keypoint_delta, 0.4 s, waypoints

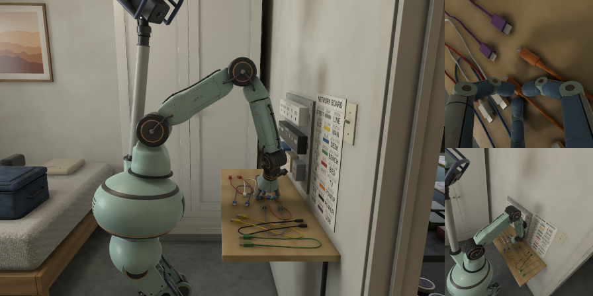R 186 538 1363, -5 83 55, 9 55 -83, 15, tips 0 -16 133, 13 6 133, -14 6 132. Base. Camera 1344, 0 23 97, 100 -1 0

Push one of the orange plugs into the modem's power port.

R500504500501503495499496506t500499499i497500500m507498500 B500500500
